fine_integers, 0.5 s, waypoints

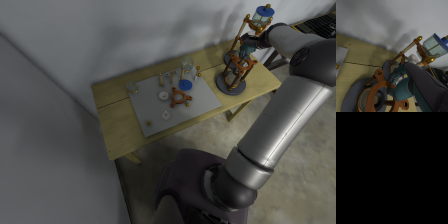R 739 12 189, -3 1 -100, 96 28 -3, 10, tips 15 32 124, 23 57 125, 6 57 125, -10 43 56, -22 42 50. Camera 2 176 749, 42 16 -89, 36 -93 0
73853,1169,18851,-18612,-24943,197,1025,1470,3204,12418,2339,5723,12530,590,5733,12489,-985,4319,5565,-2182,4189,5043

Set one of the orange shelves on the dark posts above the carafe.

73841,1191,17332,-18583,-24949,233,0,1615,4489,12035,2200,4964,12256,628,5226,12276,-996,4344,5549,-2115,4107,5084
